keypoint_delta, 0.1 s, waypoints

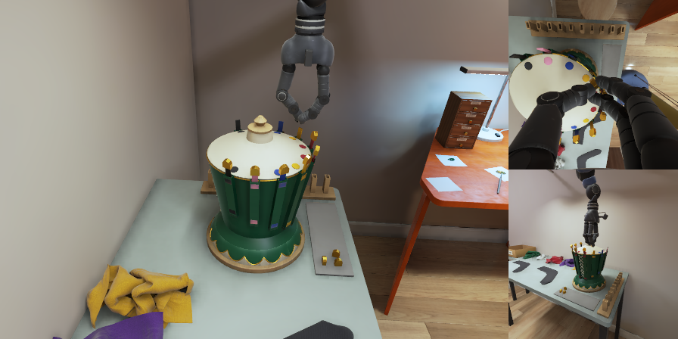R 119 296 740, 2 100 0, 100 -2 -7, 0, tips 0 -7 174, 15 12 178, -15 1 174. Base. Camera 619, 1 52 85, 100 -3 0

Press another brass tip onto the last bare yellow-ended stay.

R503511509495500502504500502t500529482i500466480m500481489 B500500501
